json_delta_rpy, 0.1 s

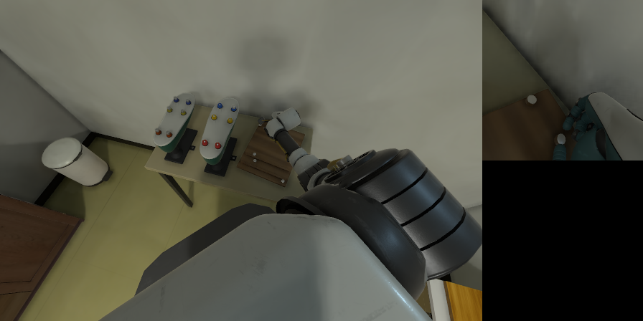R 459 -503 15, 0 0 -100, 86 -52 0, 11, tips 17 29 106, 17 66 108, 6 43 74, -9 40 66, -21 39 59. Base. Head -33 61. Camera 46 -41 785, 40 -26 -88, -54 -84 0

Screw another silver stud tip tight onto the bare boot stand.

{"arm": {"position": {"x": -0.1, "y": -0.1, "z": -1.5}, "grip": 0.12}}
